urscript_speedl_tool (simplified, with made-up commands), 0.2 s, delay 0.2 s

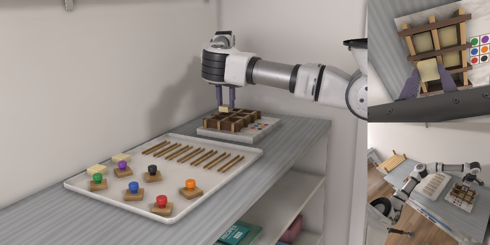R 132 348 1340, 0 100 0, 81 0 -58, 38. Base. Camera 435, -2 29 96, 100 6 0

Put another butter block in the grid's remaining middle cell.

speedl(in_tool([-0.008, 0.001, 0.043, 0.00, -0.04, 0.00]), a=5)
rq_move(171)
set_base([0.000, 0.000, 0.00])
